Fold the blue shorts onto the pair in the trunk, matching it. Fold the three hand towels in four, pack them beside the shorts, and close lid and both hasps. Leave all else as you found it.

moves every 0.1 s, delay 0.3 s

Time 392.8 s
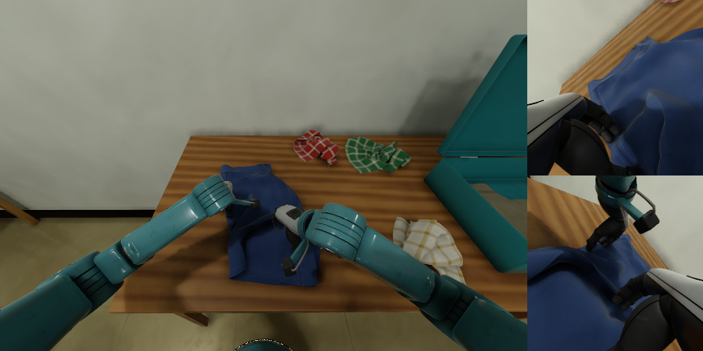C545 R514613308500600500457500590074t515502624i521591625m504592625e586598264 L472623337499600499521500402045t516483624i521423625m504423625e418593274 E500546

hold
R500502500
Ri501501500
hold
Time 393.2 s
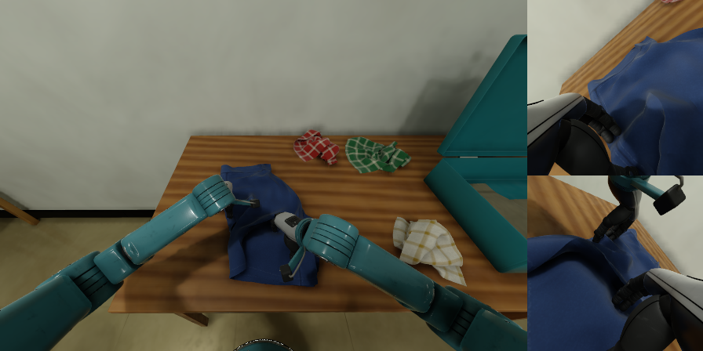C545 R514621308500600500457500590074t515502624i521591625m504592625e588599260 L472623337499600499521500402045t516483624i521423625m504423625e418593274 E500546

R501501501 Lt500501500
R505501501
R509501502
R512501503
R513501503i499500501
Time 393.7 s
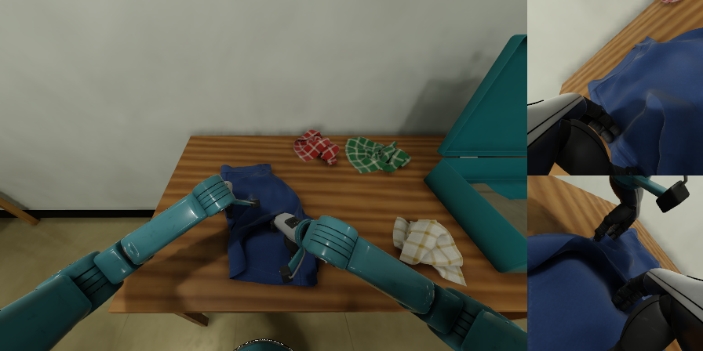C545 R514622308500600500457500590075t515502624i521592625m504592625e588599260 L472623337499600500521500402046t515484624i521423625m504423625e418593274 E500546

R514501503
R514501504
R514501504i500499500
R514501504i500499499
